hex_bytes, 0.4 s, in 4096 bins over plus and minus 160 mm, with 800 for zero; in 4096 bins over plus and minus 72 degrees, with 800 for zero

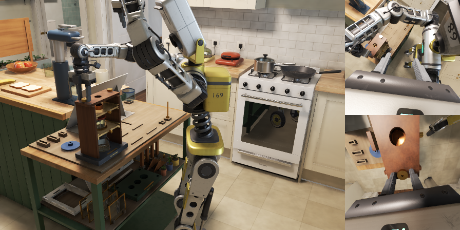R -385 475 1322, 0 100 -1, 91 0 -42, 36. L -150 148 1258, 7 82 57, 99 0 -13, 60. Base. Camera 804, 0 38 92, 100 -1 0

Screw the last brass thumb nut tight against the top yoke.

803809806808800392AB8800800800800800800755800800800
